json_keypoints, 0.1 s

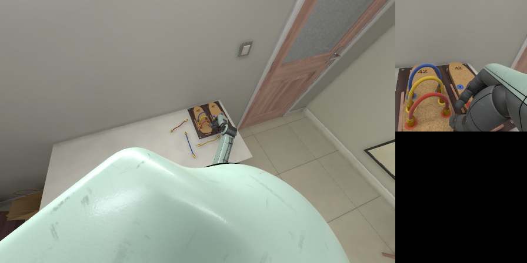R 556 320 889, -10 41 -91, 93 37 7, 5, tips 22 39 149, 24 72 150, 8 53 77, -13 52 68. Base. Head 43 60. Camera 81 45 1721, 37 34 -87, 68 -74 0
{"arm": {"points": [567.2, 270.4, 997.6, 544.1, 315.5, 888.2, 567.2, 324.6, 889.9], "thumb": [21.7, 38.9, 148.9], "index": [23.7, 72.4, 150.0], "middle": [8.3, 53.5, 76.6], "ring": [-13.4, 51.6, 67.8]}, "base": [0.0, 0.0, 0.000], "head": [0.743, 1.049]}

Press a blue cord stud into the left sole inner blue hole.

{"arm": {"points": [519.0, 270.2, 1000.4, 503.5, 308.8, 886.7, 529.9, 323.8, 892.5], "thumb": [19.7, 34.9, 148.9], "index": [20.7, 77.4, 150.0], "middle": [8.3, 51.5, 85.6], "ring": [-13.4, 49.8, 73.3]}}
